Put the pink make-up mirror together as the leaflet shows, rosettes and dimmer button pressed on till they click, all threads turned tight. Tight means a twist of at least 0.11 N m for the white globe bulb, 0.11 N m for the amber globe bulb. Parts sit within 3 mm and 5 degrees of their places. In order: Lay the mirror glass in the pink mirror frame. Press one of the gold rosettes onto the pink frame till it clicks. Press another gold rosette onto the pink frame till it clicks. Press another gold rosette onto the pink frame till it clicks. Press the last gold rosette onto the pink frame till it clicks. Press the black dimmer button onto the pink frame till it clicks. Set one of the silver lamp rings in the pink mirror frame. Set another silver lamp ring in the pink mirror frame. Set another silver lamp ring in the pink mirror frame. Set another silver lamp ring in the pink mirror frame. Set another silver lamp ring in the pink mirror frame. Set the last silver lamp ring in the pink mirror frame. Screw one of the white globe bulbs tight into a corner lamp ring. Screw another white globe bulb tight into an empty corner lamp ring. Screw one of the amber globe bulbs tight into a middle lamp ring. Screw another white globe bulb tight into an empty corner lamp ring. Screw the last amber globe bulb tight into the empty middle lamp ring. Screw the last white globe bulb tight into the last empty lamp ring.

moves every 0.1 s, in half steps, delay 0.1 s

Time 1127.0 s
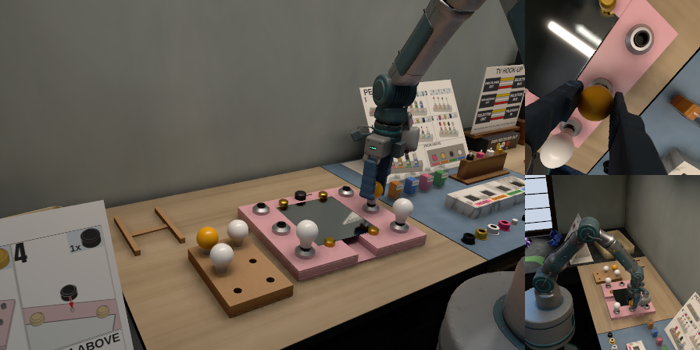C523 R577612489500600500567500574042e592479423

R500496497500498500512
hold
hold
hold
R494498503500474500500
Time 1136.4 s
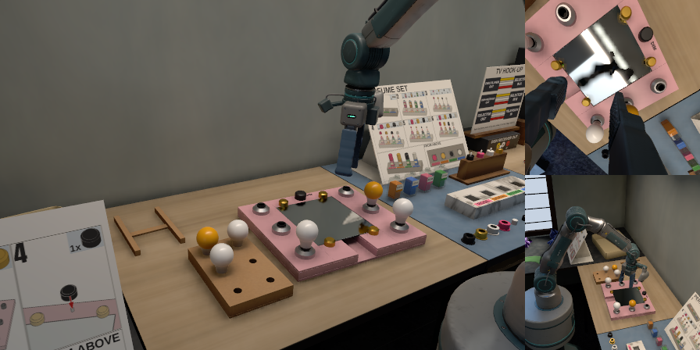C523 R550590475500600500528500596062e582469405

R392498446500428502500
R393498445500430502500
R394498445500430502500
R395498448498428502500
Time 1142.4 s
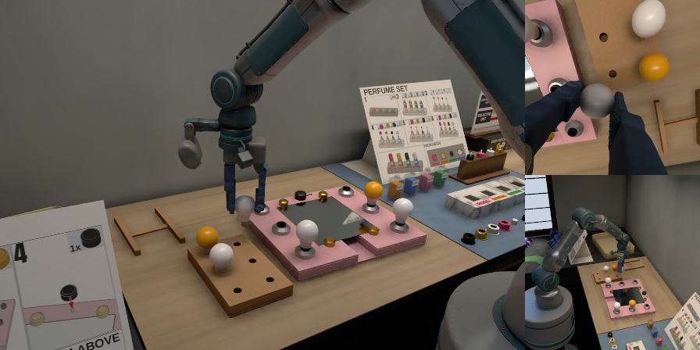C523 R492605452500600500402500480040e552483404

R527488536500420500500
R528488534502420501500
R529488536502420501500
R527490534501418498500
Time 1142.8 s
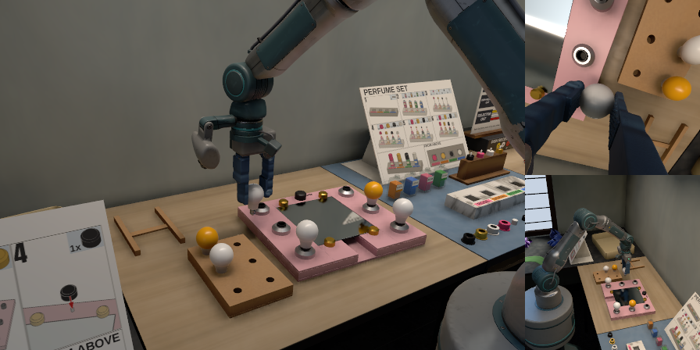C523 R497603459500600500424500435040e555483407

R527490535501418499500
R527488535500418500500
R529486536500420500500
R528490534500422500500
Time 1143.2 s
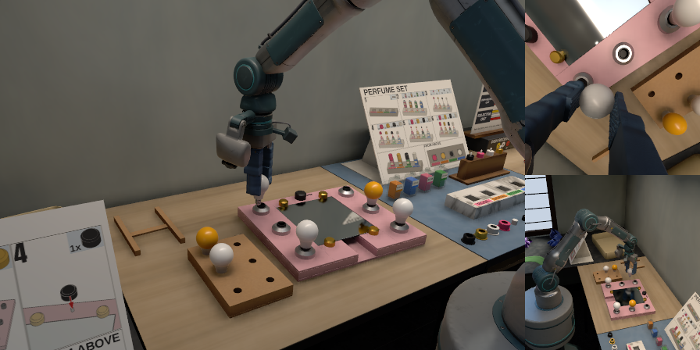C523 R502602466500600500472500404040e558483410

R523496532502428500500
R520502526502438500500
R513514517500462500500
R507524505500484500500
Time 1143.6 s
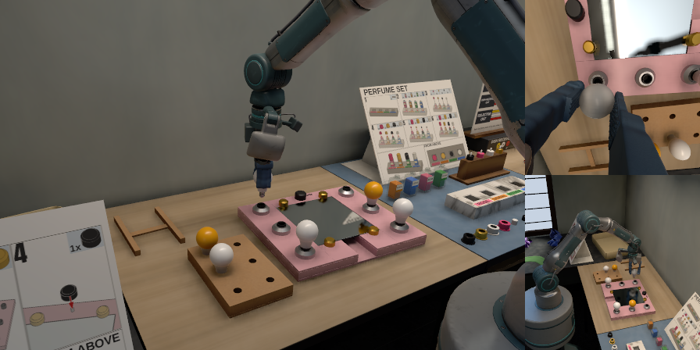C523 R506602472500600500519500402040e559484413

R502520498
hold
hold
hold
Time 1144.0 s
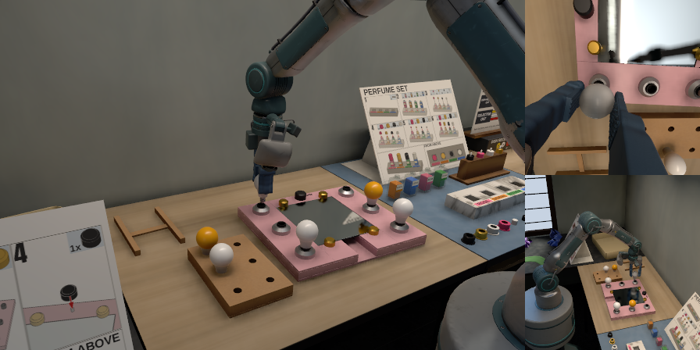C523 R507605473501600500522500402040e558486414

R499500504
R498504508
R498510508
R502514502
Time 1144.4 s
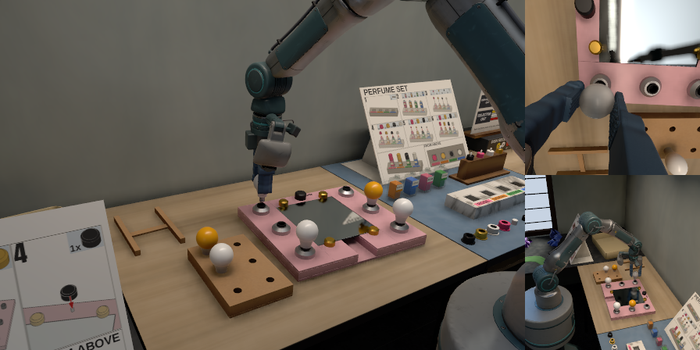C523 R506606474501600500522500402040e557487415

R502516498
R502514498
R502508498
hold
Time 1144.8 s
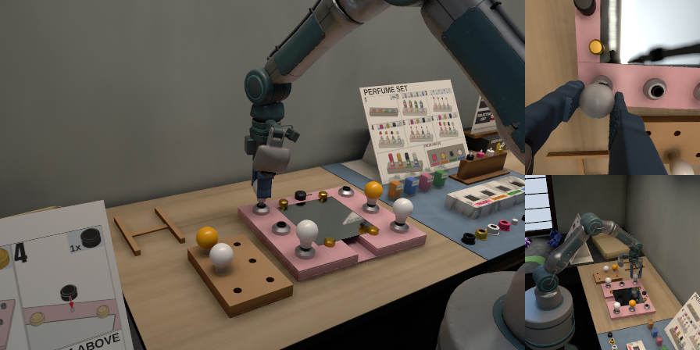C523 R506610474501600500522500402040e557488416

hold
R494500499500548502500
R484500498500598502500
R479500504500626500500
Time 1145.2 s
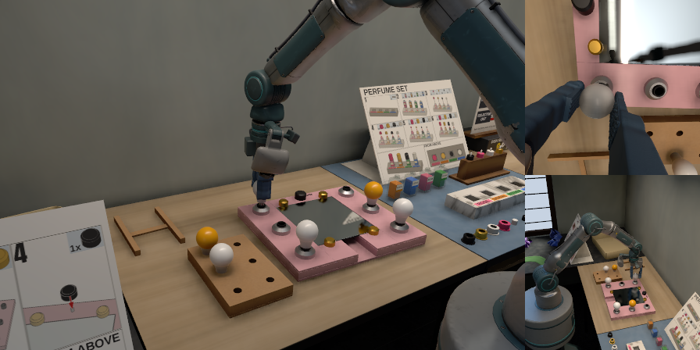C523 R505610474500600500501500400040e556489416

R481500508498628502500
R483500512499626503500
R486500516499626503500
R491500520500628503500
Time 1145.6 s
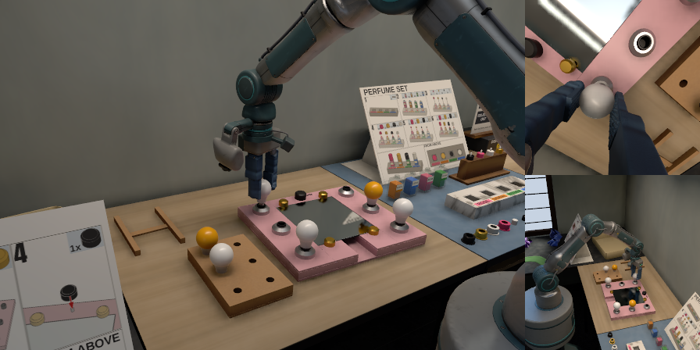C523 R501610477501600500416501445040e553492417

R495500523501628503500
R500500523501628503500
R505500523502626500500
R510500521500626500500
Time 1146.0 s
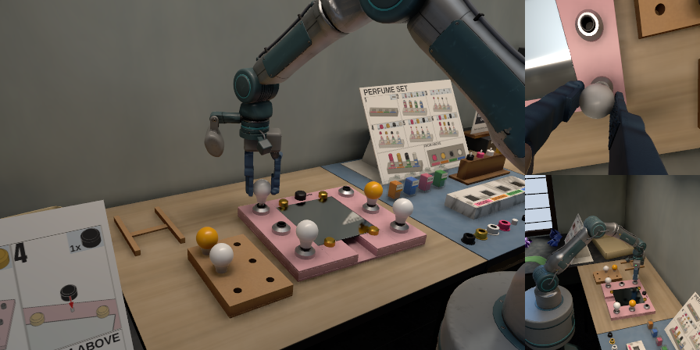C523 R500610481501600499402501521040e553495420

R515498520501628502500
R519498516502628499500
R521498513501628499500
R523498508501626498500
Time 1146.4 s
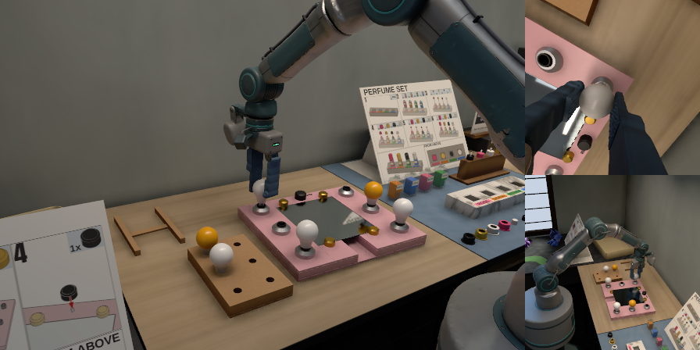C523 R503610484500600499455501589040e555495422

R525498503501626498500
R525498497500626498500
R524500494500620498513
R515498495499578498500
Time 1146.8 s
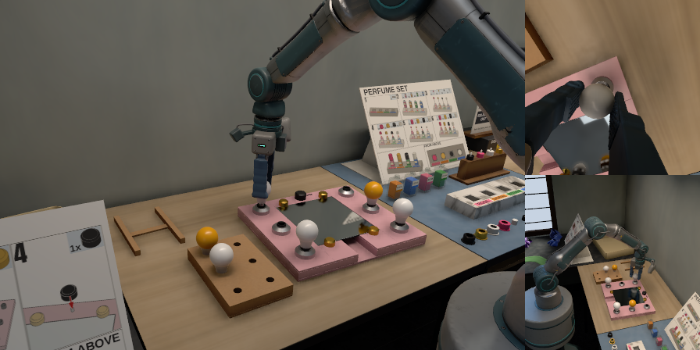C523 R507610484499600500541500591040e558492421

R508498498499532498500
hold
R502498499500492500500
R495496507500450500500
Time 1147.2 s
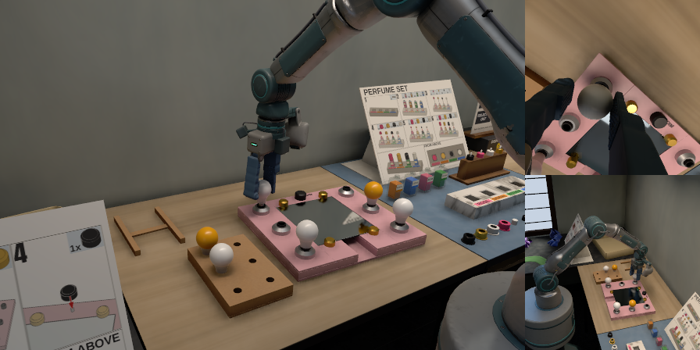C523 R509610484500600500562500579053e558492421

R487496512500404500500
R479498512502378499500
R476498504503374501500
R475498495500374502500
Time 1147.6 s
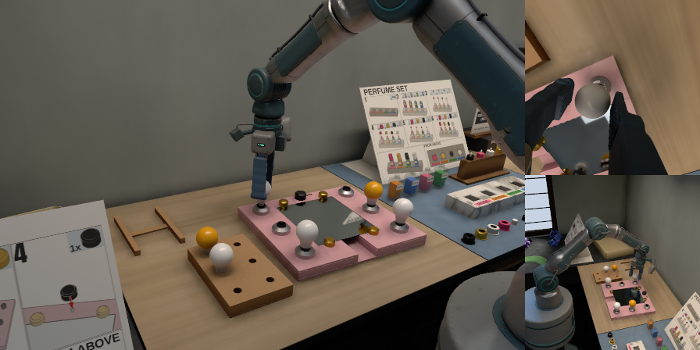C523 R504610486500600500489500599053e555495422

R477496489500374502500
R480496485502372501500
R482496479502374501500
R489496475501374501500
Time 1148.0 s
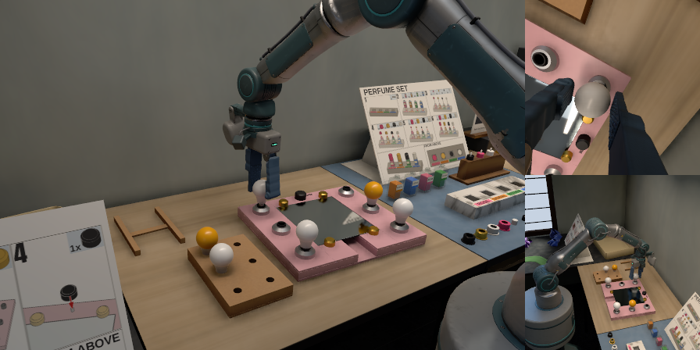C523 R500610483500600500422500562053e553495421

R493496474500374500500
R501496472500374500500
R505498471498374500500
R513498473500374502500
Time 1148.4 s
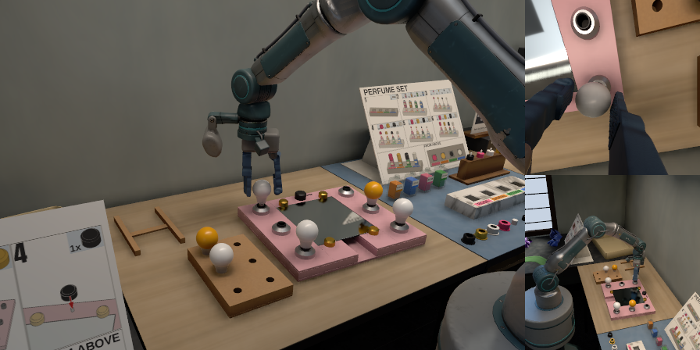C523 R499610478501600500403501478053e553493418

R517498476499374502500
R522496481500374500500
R525498486500374500500
R528498492500374500500
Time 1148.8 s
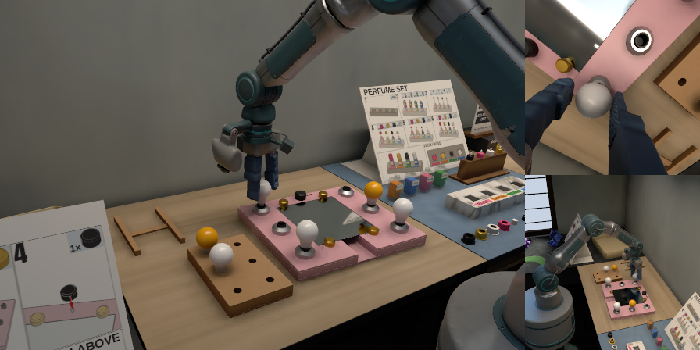C523 R502610474500600500467500406053e555489416

R530498496500374500500
R528496503500374500500
R527496507500374500500
R525496513500374500500
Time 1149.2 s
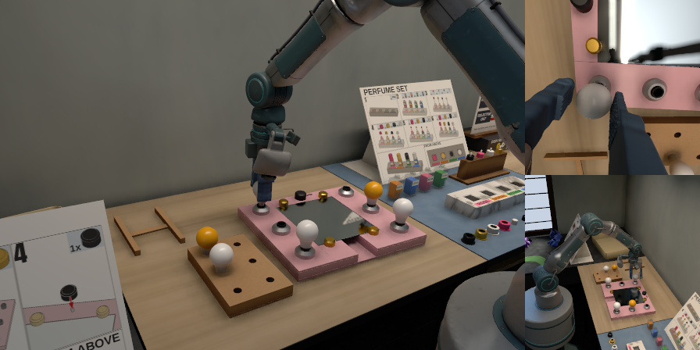C523 R507610474500600500543500410053e558488416

R522498518502374501500
R517498523503374500500
R512498523502378499500
R504498518502404499500
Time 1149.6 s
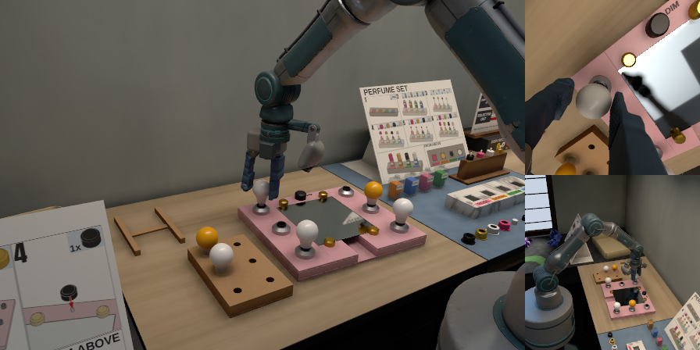C523 R511610478500600500599500487053e559488418

R498496512500436500480
R496496506500468500500
R500498502500488500500
hold
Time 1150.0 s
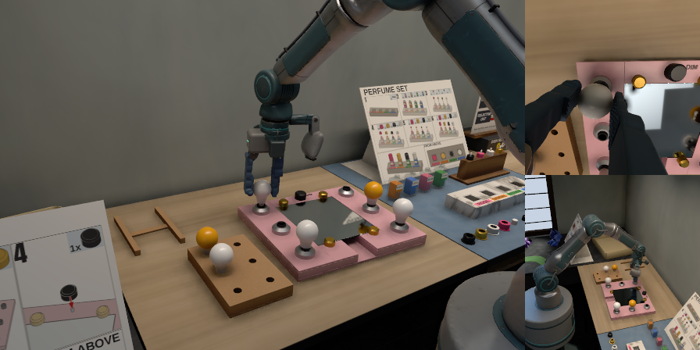C523 R510610480500600500598500518041e559490419

R505498497500510500500
R504498489500550500500
R501498480500596500490
R497498478500622500500
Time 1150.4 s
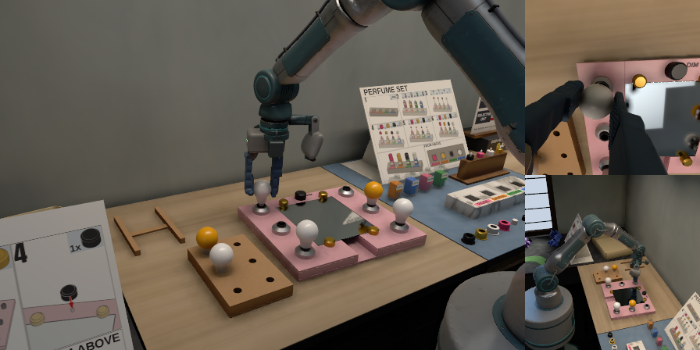C523 R510610479500600500600500496041e559488418

R492498477498626500500
R487498479498626501500
R484498484498626501500
R481498488499626501500
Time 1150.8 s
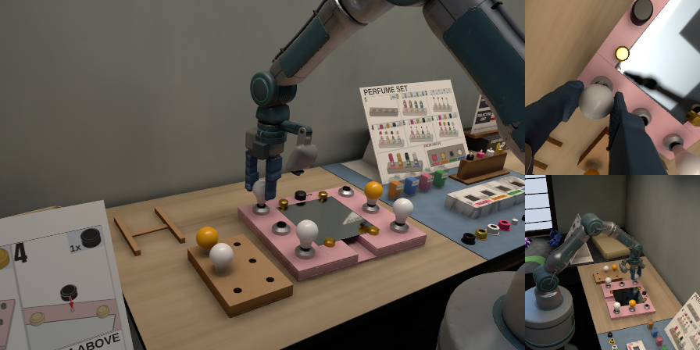C523 R508610475501600501550500413041e557488416

R479498492498626503500
R477498499499626504500
R478498504500626502500
R479498509498626502500
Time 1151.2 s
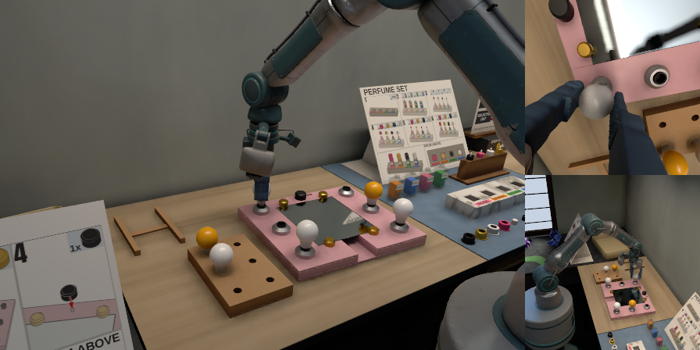C523 R503611474501600500463501407041e555490416

R482498514499626503500
R486498519501626502500
R491498522501626501500
R496498523501626503500
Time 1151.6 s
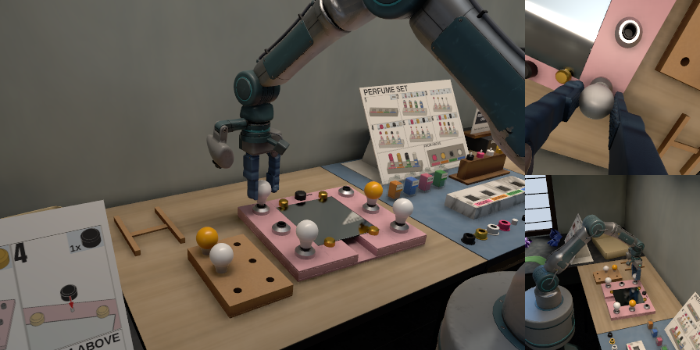C523 R500611477501600499408501460041e553493418

R501498525502626501500
R506498525502626500500
R511498523502626500500
R516498519502624499500
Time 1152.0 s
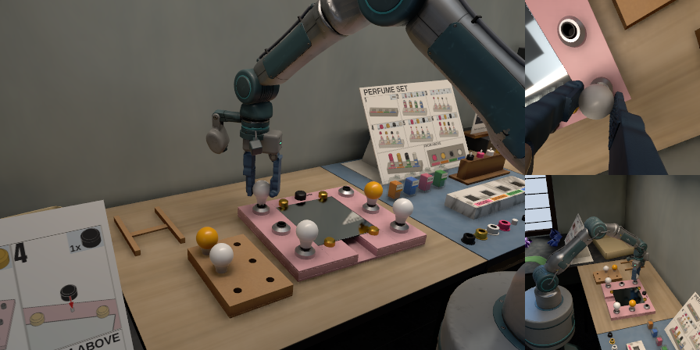C523 R500611482500600499412501547041e553495421

R521498517502624499500
R524498512501626499500
R526498506501626498500
R527498500501626498500
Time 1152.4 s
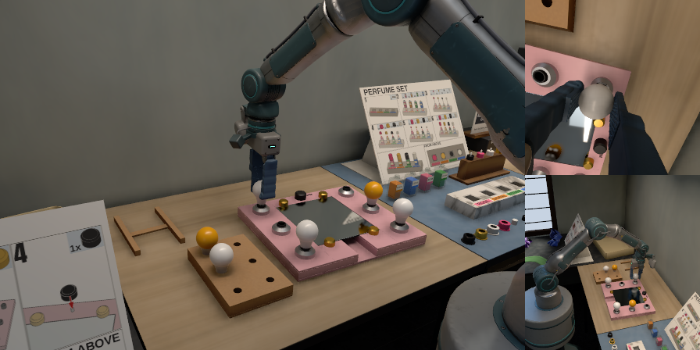C523 R504611484499600500481500598041e556494422

R524498496500618498500
R518498495500576498500
R510498498499530498500
hold
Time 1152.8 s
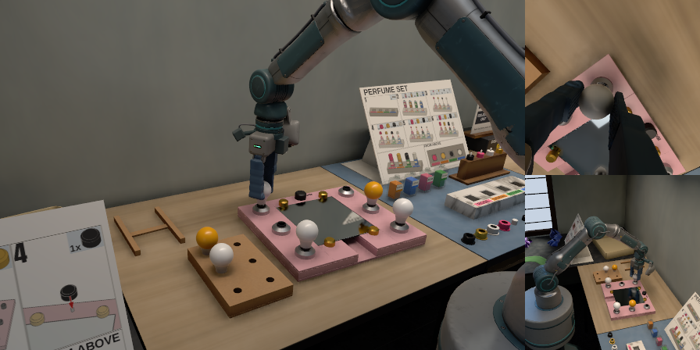C523 R508611484499600500546500589041e557493421

hold
R504498500500500500513
hold
hold
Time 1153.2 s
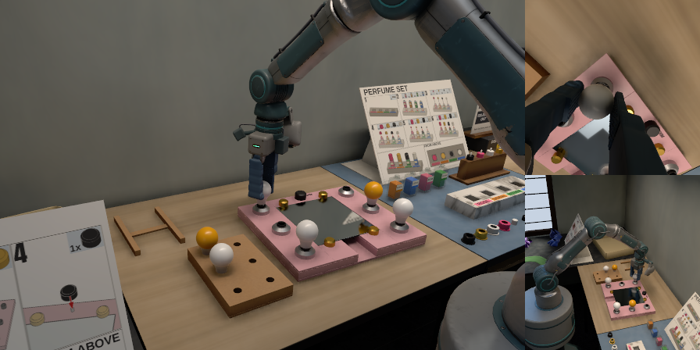C523 R508611484500600500547500588054e557493421

hold
R500496500500490500500
R494496506500450500500
R485498510500404500500
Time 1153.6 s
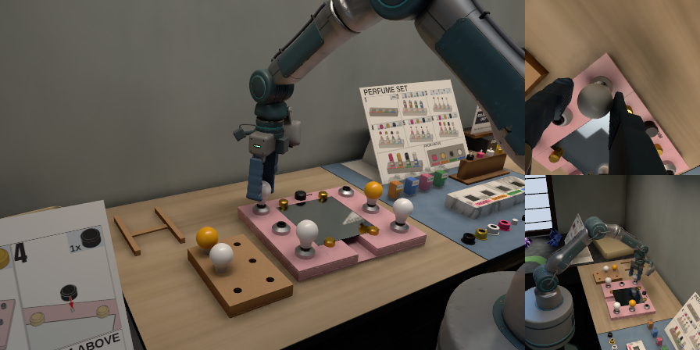C523 R507611485500600500535500594054e557493422

R477498506501378502500
R475498498502374502500
R477496490502374502500
R479496485502374501500
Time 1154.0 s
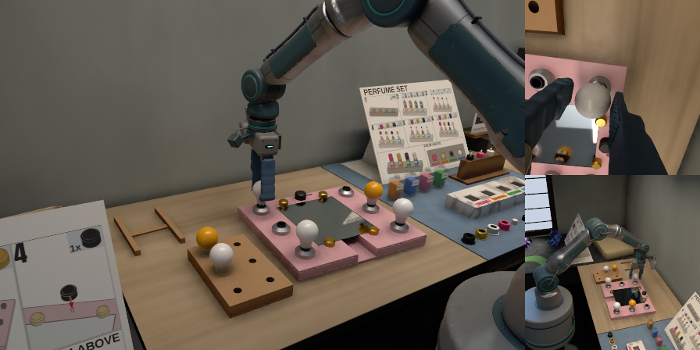C523 R502611484500600500441500581054e554496422

R481496480500374500500
R486498477500374500500
R492498474499374503500
R498498473499374503500
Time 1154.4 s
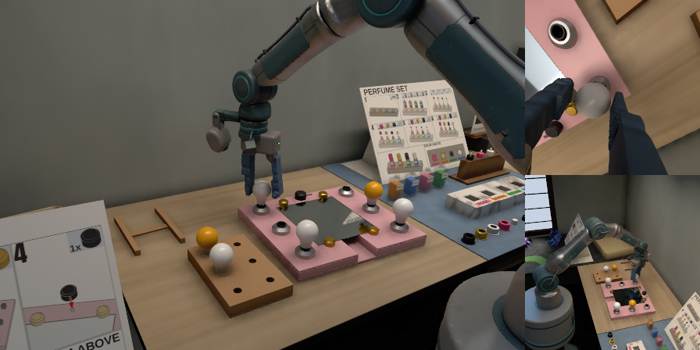C523 R499611481500600500401500516054e552495420

R506496471500374500500
R512496473500374500500
R516496475500374500500
R521496480499374502500
